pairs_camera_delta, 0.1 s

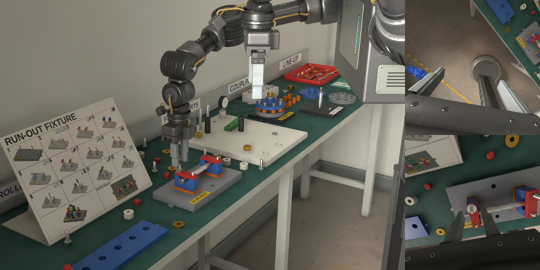R -67 73 1687, 0 93 36, 56 -30 77, 34. L 111 -106 1194, 0 93 37, 2 -37 93, 110. Base. Camera 781, 0 -93 -37

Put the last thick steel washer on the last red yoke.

R: position x=+13 y=-47 z=+0 rotation rx=+0.1 ry=-1.2 rz=-0.5 grip=+4 | L: position x=+0 y=+0 z=+0 rotation rx=+0.0 ry=+0.0 rz=+0.1 | base forward=+0 left=+0 turn_left=+0.0
